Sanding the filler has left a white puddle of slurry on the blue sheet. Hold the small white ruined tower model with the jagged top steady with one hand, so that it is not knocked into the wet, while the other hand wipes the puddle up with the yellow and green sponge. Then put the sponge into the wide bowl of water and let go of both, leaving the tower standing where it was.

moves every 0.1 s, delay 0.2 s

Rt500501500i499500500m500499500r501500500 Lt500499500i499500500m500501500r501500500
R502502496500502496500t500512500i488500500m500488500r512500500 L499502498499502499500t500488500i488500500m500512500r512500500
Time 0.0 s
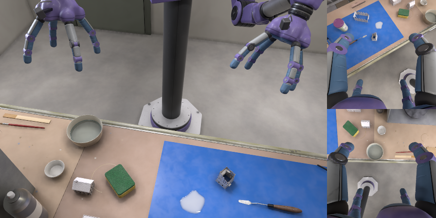C550 R425629414491595471441518578196t500390679i609500679m500609679r391500679 L582633393464583458408461503195t500610679i610500679m500390679r390500679

R505506490500506490500 L497504496497504499500i488500500m500512500r512500500
R508509484500510483500t500510499i490500499m500490499r510500499 L496507493495506498500t500490500i489500500m500511500r511500500
R510510480500513478500r503500499 L495509491494507497500t500494500i489500500m500511500r511500500
R512509477500515476500t500496500i498500500m500498500r502500500 L495509489493508497500t500495500i489500500m500511500r511500500
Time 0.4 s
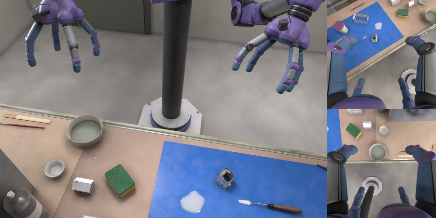C550 R427631410501596471450526583174t500403679i597500679m500597679r403500679 L581635392463582457407463509175t500597679i597500679m500403679r403500679

R513507475500516475500t500500502i492500502m500492502r509500502 L495509489491509497500t500495500i489500500m500511500r511500500
R515505474499517474500t500499500i499500500m500499500r502500500 L496509488491509496500t500493500i489500500m500511500r511500500
R515504473499517473500t500504501i495500501m500495501r505500501 L495509488491509495500t500492500i489500500m500511500r511500500
R514502472499517473500t500502499i504500499m500503499r496500499 L495509488490509495500t500492500i489500500m500511500r511500500
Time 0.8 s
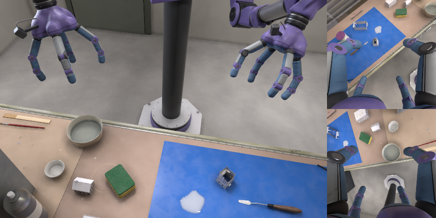C550 R434634400527591468482538591169t500403680i591500680m500591680r409500680 L579639387461579453408470525153t500590679i583500679m500417679r417500679

R513502470499517473500i503500499m500503499 L496510487490508496500t500491500i489500500m500511500r511500500
R513502469499516473500 L496510486490508496500t500491500i495500500m500505500r505500500
R513502469499516473500 L496509487490508495500t500491500i495500500m500505500r505500500
R514504469499516473500m500501500 L496510487489508495500t500491500
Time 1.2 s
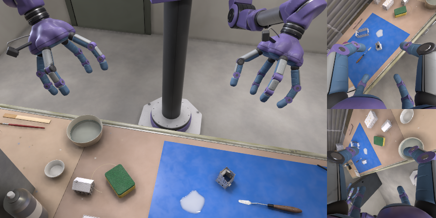C550 R440635388550575458519538591170t500405679i594500679m500594679r406500679 L577642381460575447411480540130t500578679i571500679m500429679r429500679

R513505470499516473500 L496510487489508495500t500501500
R513506470498515473500 L496510487489508495500t500498499i492500499m500508499r508500499
R513508470498515473500 L495510486489508495500t500496500i499500500m500501500r501500500
R514508472498515472500 L495510487489508495500t500496500i497500500m500503500r503500500
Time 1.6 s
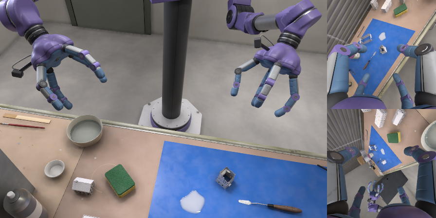C550 R445636376564553444551525582171t500405679i594500679m500595679r406500679 L575646375458569441415494553120t500573679i567500679m500433679r433500679

R514508474499515472500 L495510488489507495500t500497500i503500500m500497500r497500500
R513509475499515473500 L494510488489507496500
R514510476498515473500 L494512487489507496500
R515509479498515472500 L494513488489507495500
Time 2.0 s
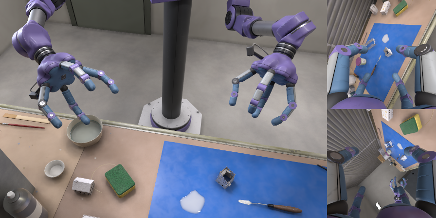C550 R451639364566526430573501569171t500405679i594500679m500595679r406500679 L572650370456562436422509562115t500568679i567500679m500433679r433500679

R515509481498515472500 L493512488489507495500
R514508483499515473500 L492512489489507495500
R514506485499515473500 L493513489489507495500
R512504486499515472500 L492514490490507495500
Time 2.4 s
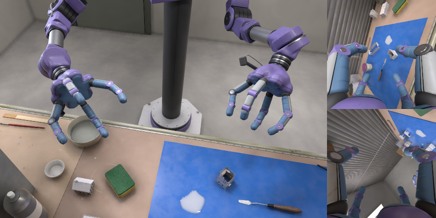C550 R456642355555500416580472553171t500405679i594500679m500595679r406500679 L569655364453555431430524567116t500568679i568500679m500432679r432500679

R511504488499515473500 L492514490490506495500
R510503489500515474500 L492514491490505495500
R508502491500514475500 L493515492491505495500
R506502492501513475500 L493514492491505495500
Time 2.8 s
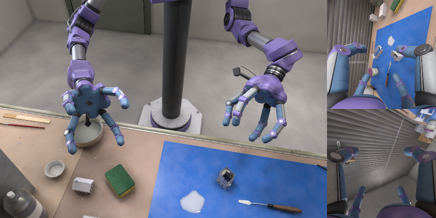C550 R459643349532482407573442537171t500405679i595500679m500595679r405500679 L566661360450548428439539569116t500568679i568500679m500432679r432500679

R505503493501513474500 L493515492491504495500
R504504493501514473500 L493517493491504495500
R503505493502514473500 L494518493491504494500
R503507494503513472500 L494517493491503494500
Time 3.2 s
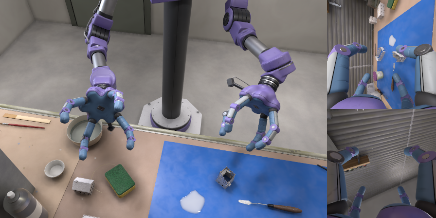C550 R460644346506475403552418524171t500405679i595500679m500595679r405500679 L563667357449543426447552567116t500568679i568500679m500432679r432500679

R502509494504513472500 L495514495493502495500
R502511494504513472500 L496513496495502496500
R503512494504513472500 L498509497496501497500
R503515494504513472500 L498506498497500498500
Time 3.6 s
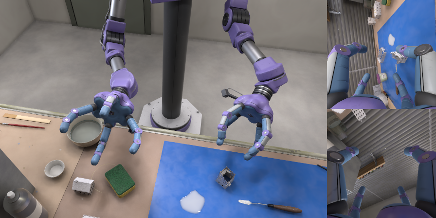C550 R460648343479483404518402513171t500405679i595500679m500595679r405500679 L561673354449539424454563563116t500568679i568500679m500432679r432500679

R504517494505512472500
R505519495505512472500
R506520496506513473500
R508521496506513473500
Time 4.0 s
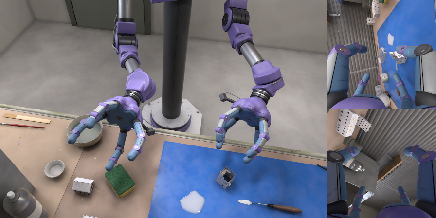C550 R461656341459501409479403508171t500405679i595500679m500595679r405500679 L560675354449537422455565561116t500568679i568500679m500432679r432500679

R509521496506513473500
R510521498507514473500
R511521500508515474500
R513519502508515476500
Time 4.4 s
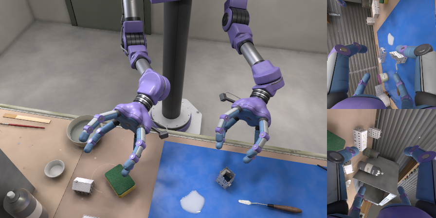C550 R464665340448527419444417508171t500405679i595500679m500595679r405500679 L560675354449538422455565561116t500568679i568500679m500432679r432500679

R512516503507514479500
R511511503506512483500
R508507503505509488500
R505504502504506493500
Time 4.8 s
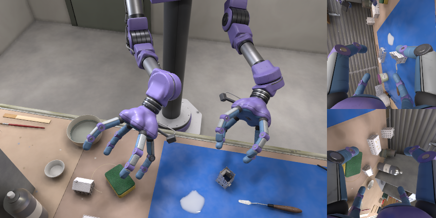C550 R469673342445550433424437515171t500405679i595500679m500595679r405500679 L560675354449538422455565561116t500568679i568500679m500432679r432500679

R502503502
hold
hold
hold
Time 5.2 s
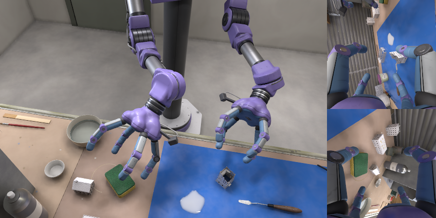C550 R470675343445556438421441518171t500405679i595500679m500595679r405500679 L560675354449538422455565561116t500568679i568500679m500432679r432500679

R497507495500500499500 L499504495499499500500
R493515490 L497509489499496500500
R488523486500500500500 L495513484499493501500
R486526485t500504500i496500500m500496500r504500500 L494515483498491501500
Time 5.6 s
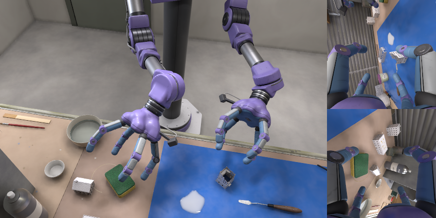C550 R469678341445556438421442518171t500405679i595500679m500595679r405500679 L560676351451537421454566559116t500568679i568500679m500432679r432500679

R489524487t500504501i494500501m500494501r505500501 L494516482498489501500
R493519491t500505500i495500500m500495500r504500500 L495516483498489501500t500499500i499500500m500501500r501500500
R497512496i495500500m500495500r505500500 L495513485498490500500t500496500i494500500m500506500r506500500
R500506500t500508500i496500500m500491500r509500500 L497512489499491500500t500495500i495500500m500505500r505500500
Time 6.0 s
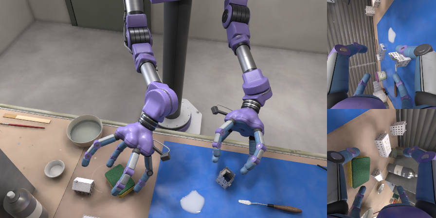C550 R465687336445556438421441518162t500409679i590500679m500590679r410500679 L557682344461534414445566551116t500568679i568500679m500432679r432500679

R502503501t500509500i495500500m500495500r504500500 L498509493499494500500t500495500i495500500m500505500r505500500
R502503502t500508500i489500500m500491500r509500500 L500508497500496500500t500498500
R502503502t500506500i490500500m500495500r504500500 L500506499t500495499i492500499m500508499r508500499
R501504502t500506500i491500500m500491500r509500500 L499505500t500490500i490500500m500510500r510500500
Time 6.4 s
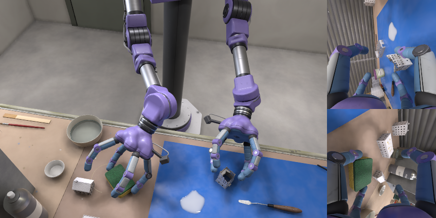C550 R465689336445556438421441518144t500419679i582500679m500582679r417500679 L557686341469532410440567544105t500562679i562500679m500438679r438500679

R502503502t500506500m500495500r510500500 L500503500t500497500i497500500m500503500r503500500
R502503502t500507500i490500500m500490500r512499500 L501504501t500495499i494500499m500506499r506500499
R502499502t500507500i495500500m500495500r511499500 L501505502t500496500i496500500m500504500r504500500
R502495502t500511500i491500500m500491500r509499500 L501504501t500490501i490500501m500510501r510500501
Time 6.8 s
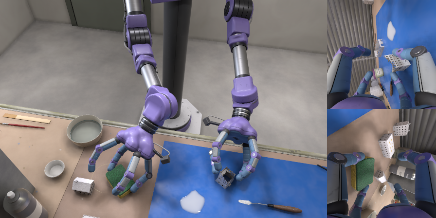C550 R466691337445556438421442518128t500426679i572500679m500573679r427501679 L557688341470533410440567544091t500556678i555500678m500445678r445500678

R502490503t500511500i495500500m500490500r510499500 L500504501t500490501i491500501m500509501r509500501
R504488503t500512500i490500500m500490500r510498500 L500503501t500498500i497500500m500503500r503500500
R508487501500497500500t500511500i495500500m500495500r512498500 L501504501t500494498i491500497m500509497r509500497
R514487498499493501500t500504499i494500499m500495499r506498499 L501504501t500495500i495500500m500505500r505500500
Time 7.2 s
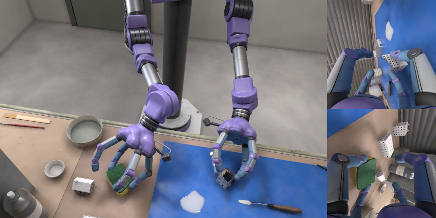C550 R467687338445556438421442517107t500436679i564500679m500562679r434502680 L557690341470533410440567544071t500546679i545500679m500455679r455500679

R522492495499487501500t500507498i489500498m500489498r512498497 Lt500490501i491500501m500509501r509500501
R528497492499483501500t500508498i489500498m500489498r512497497 Lt500499500i499500500m500501500r502500500
R530500490499481501500r510497498 L500501501t500498498i495500497m500505497r506501497
R530500490498480500500t500507499i495500500m500495500r509497499 L501502501
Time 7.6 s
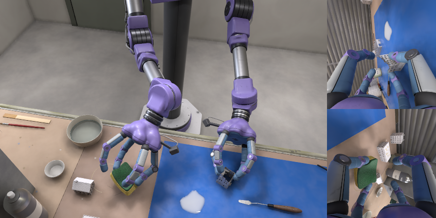C550 R475684335456555429420441505091t500442678i552500677m500552677r443503678 L557691342470533410440567544058t500540679i538500679m500462679r460499679

R530501490498480500500t500507499i496500500m500496500r508497499 L501503502t500493498i493500498m500507498r508502498
R529502490498480500500t500507499i496500500m500496500r508497499 L501503501r506502499
R529501490499480500500i498500500m500498500r506497499 Lr506503499
R529501490499480500500t500504500i500500501m500500501r504497500 Li499500500
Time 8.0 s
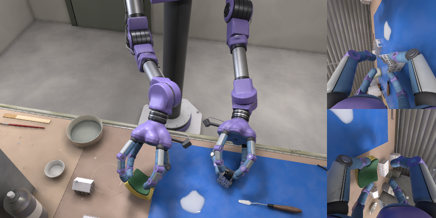C550 R489684331477553418422440483081t500446678i547500677m500547677r447503678 L557692342470533410440567544050t500538678i532500676m500468676r463497678

R530501490498480500500i502500501m500502501r503497500 Lt500497499r507505498
R530502490498480500500r502497500
R529501490498480500500
R529501489499480499500t500503500i502500501m500502501r502497500
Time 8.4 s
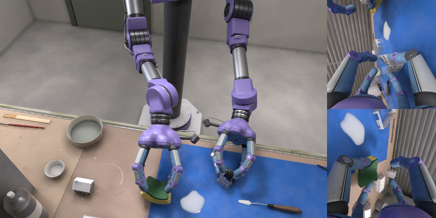C550 R502684326500551414430439464081t500447679i547500678m500547678r447503678 L558692342470533410440567544049t500538678i531500676m500469675r463497678

R529502489499480499500t500502500
R528502490499480499500
R525501491499483499500
R520500493499486499500 Lr507506497
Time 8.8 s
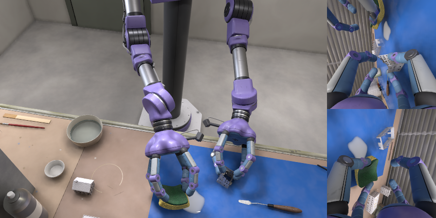C550 R515685322524549417442438447083t500446679i549500679m500549679r446503679 L558692342470533410440567544049t500538678i531500676m500469675r463497678

R515501495500489500500
R510501496500492500500
Ri501500500
Rm500501500
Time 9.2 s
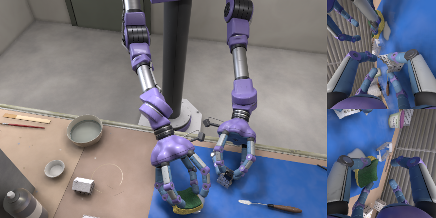C550 R523685319537548421451438439083t500446679i549500679m500549679r445503679 L558692342470533410440567544049t500538678i531500676m500469675r464497677

hold
R500500500
Rr503497500 Lr506507498
R501502499
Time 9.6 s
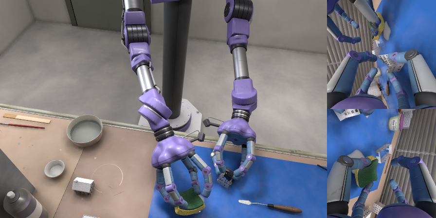C550 R523685319538549421452438438084t500446679i550500679m500550679r445503679 L558692342470533410440567545049t500538678i531500676m500469675r464497677

R501506498
R502511497
R502515495
R503518494
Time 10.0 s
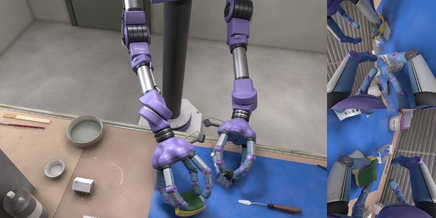C550 R523687319538548421452438438084t500446679i550500679m500550679r444503680 L558692342470533410440567544049t500538678i531500676m500469675r463498678

R503517494
R506515495500499500500
R510509495500497500500
R513506499500495500500
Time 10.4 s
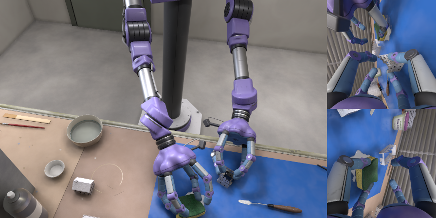C550 R525693316539548421452438438084t500446679i550500679m500550679r444505680 L558692342470533410440567544049t500538678i531500676m500469675r463498678

R516503504500492500500
R517503509500491500500
R516503512500491500500
R511503515501492500500
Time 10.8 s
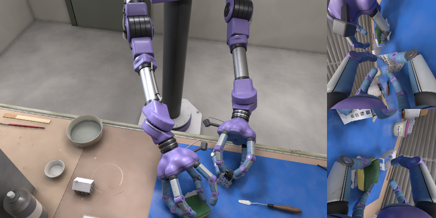C550 R530694317546548425458438434084t500447679i550500679m500550679r444507680 L558692342470533410440567544049t500538678i531500676m500469675r463498678

R504503515
R497503512
R490503508500502499500
R486502502500505499500
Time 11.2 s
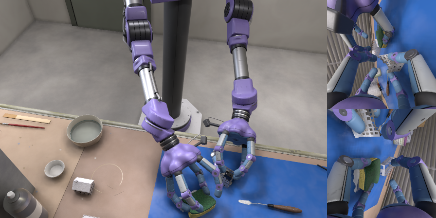C550 R533694322551549429463438431084t500447679i550500679m500550679r444507680 L558692342470533410440567544049t500538678i531500676m500469675r463498678

R483502496500508500500
R484502491500509500500 L500501500
R487503488500509500500
R493503486500506500500
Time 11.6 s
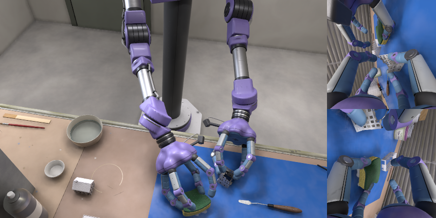C550 R527694321544548424456438435084t500446679i550500679m500550679r444505680 L558692342470533410440567544049t500538678i531500676m500469675r463498678

R499502487500503501500
R505502491500500501500
R512502496500497501500
R516502502500493500500
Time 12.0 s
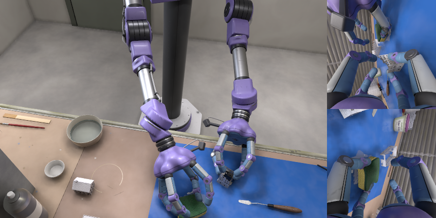C550 R526694316540548422453438437084t500446679i550500679m500550679r444505680 L558692342470533410440567544049t500538678i531500676m500469675r463498678

R518502508500491500500 L499501500
R515503512500491500500
R511502514500492500500
R505496515500494500500
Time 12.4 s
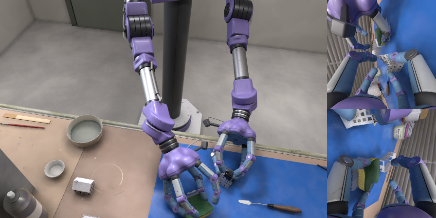C550 R532694318548548427460438433084t500447679i550500679m500550679r444506680 L557692342470533410440567544049t500538678i531500676m500469675r463498678

R498486515 L500501500
R488477517501497500500
R475474521502496501500
R464477524503495502500
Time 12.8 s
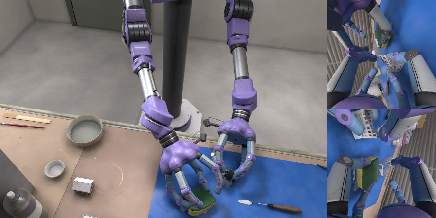C550 R532689324552549430464438430085t500446679i550500679m500550679r444504680 L558692342470533410440567544049t500538678i531500676m500469675r463498678

R457483527504493503500
R454486528504492503500
R452488529504492503500
R453489529504492504500
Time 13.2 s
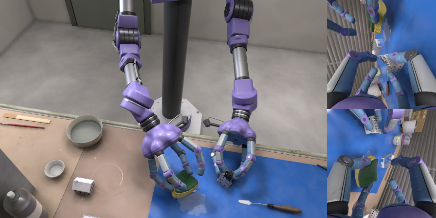C550 R515681335555554437472440425085t500446679i550500679m500550679r444503680 L558692342470533410440567544049t500538678i531500676m500469675r463498678

R452490529505492504500
R452492530505492504500
R452493530504491504500
R452495530504491504500
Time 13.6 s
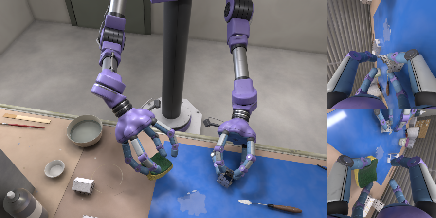C550 R496677348558561446484444419085t500446679i550500679m500550679r444503680 L558692342470533410440567544049t500538678i531500676m500469675r463498678

R452497530504492505500
R452498530504492505500
R452499530504492505500
R452500530504491505500
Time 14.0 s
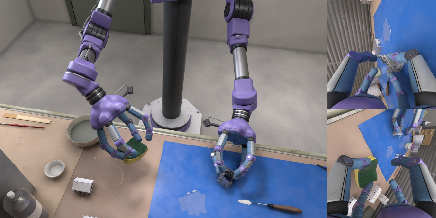C550 R476676361559567455496447415085t500446679i550500679m500550679r444503680 L558692342470533410440567544049t500538678i531500676m500469675r463498678

R452501531504491505500
R452502531504492505500
R452503531504492505500
R456503529503493504500
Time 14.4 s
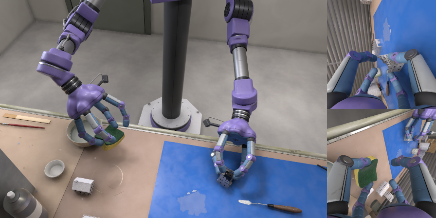C550 R457677375558573465509451413085t500446679i550500679m500550679r444503680 L558692342470533410440567544049t500538678i531500676m500469675r463498678

R462503524503494504500
R471502519502495503500
R480502513502496502500
R487501509501497502500
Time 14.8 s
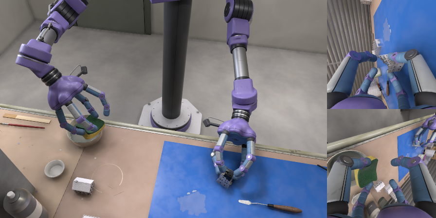C550 R441678385557578472519455413085t500446679i550500679m500550679r444503680 L558692342470533410440567544049t500538678i531500676m500469675r463498678

hold
hold
hold
hold
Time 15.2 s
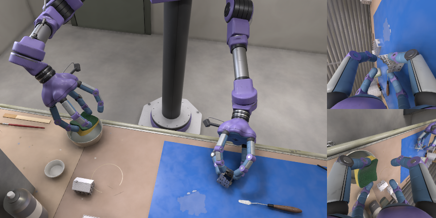C550 R438678388556579475522456413085t500446679i550500679m500550679r444503680 L558692342470533410440567544049t500538678i531500676m500469675r463498678

R511499492500502498500
R524498484499503497500
R537497476498505496500
R543496472497506495500
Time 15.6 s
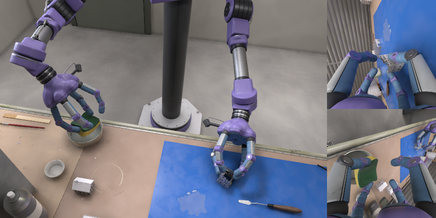C550 R442678384557577473519455413085t500446679i550500679m500550679r444503680 L558692342470533410440567544049t500538678i531500676m500469675r463498678

R546497469497507494500
R547497469497507495500
R547498469496507495500
R547499469496507495500
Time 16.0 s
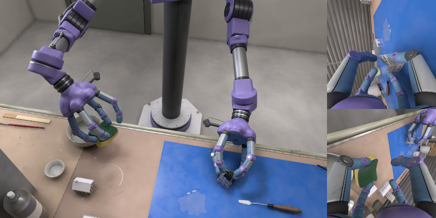C550 R461676372560572465508451413085t500446679i550500679m500550679r444503680 L558692342470533410440567544049t500538678i531500676m500469675r463498678

R547501469496507495500
R547502469496507495500
R547504470496508495500
R547506470495508495500
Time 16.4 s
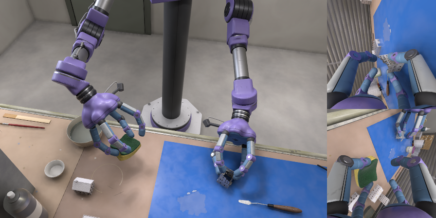C550 R480676358562565457497447415085t500446679i550500679m500550679r444503680 L558692342470533410440567544049t500538678i531500676m500469675r463498678

R546508470495507495500
R546510470495507495500
R546512470495508495500
R546513471495508495500
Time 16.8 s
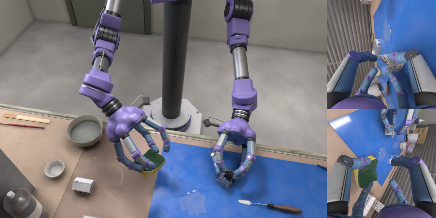C550 R500679345562558447485443419085t500446679i550500679m500550679r444503680 L558692342470533410440567544049t500538678i531500676m500469675r463498678

R544514472495507496500
R541514474496507497500
R532517479497505497500
R521520484497504498500
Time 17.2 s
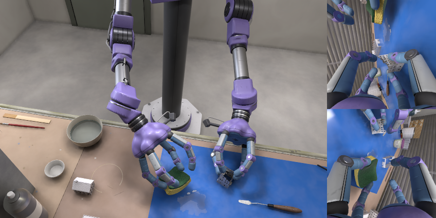C550 R518684333560551438474439425085t500446679i550500679m500550679r444503680 L558692342470533410440567544049t500538678i531500676m500469675r463498678

R511521489
R506519493
R503516496
R503514498
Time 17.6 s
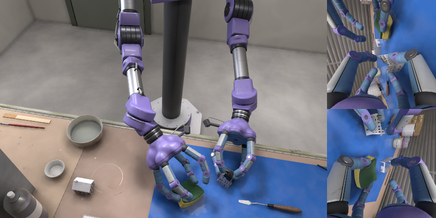C550 R525691327559548435470438427085t500446679i550500679m500550679r444504680 L558692342470533410440567544049t500538678i531500676m500469675r463498678

R505509499
R507506502
R509505506
R510504509
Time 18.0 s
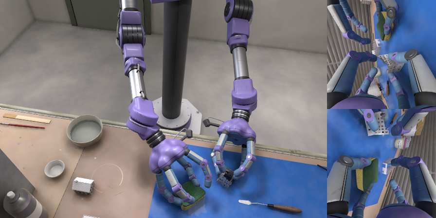C550 R527693327559548435470438427084t500447679i550500679m500550679r444506680 L558692342470533410440567544049t500538678i531500676m500469675r463498678

R509504510
R506504510
R501504508
R497504505
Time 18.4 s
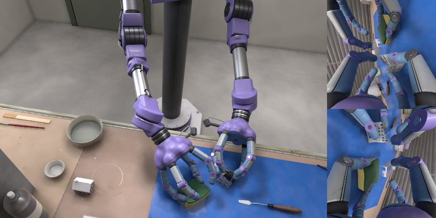C550 R531693330558548435470438428084t500447679i550500679m500550679r444507680 L558692342470533410440567544049t500538678i531500676m500469675r463498678

R493504500
R490504497
R487503494
R487503491
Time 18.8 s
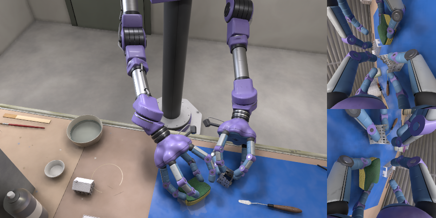C550 R529694331559548435470438428084t500447679i550500679m500550679r444506680 L558692342470533410440567544049t500538678i531500676m500469675r463498678

R490503490
R493501493
R491489499
R486478507501499501500
